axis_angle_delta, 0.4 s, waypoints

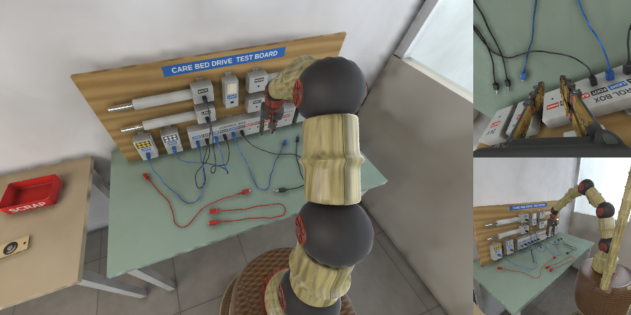R 676 -207 943, 24 -9 -97, 39 92 1, 36. Base. Head -19 52. Camera 45 165 1648, 58 -20 -79, -32 -95 0

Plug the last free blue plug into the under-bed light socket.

position: -1.9 -8.0 -3.2; rotation: -0.03 0.01 -1.00 16.4
base: 0.0 0.0 0.0
head: -0.1 0.0
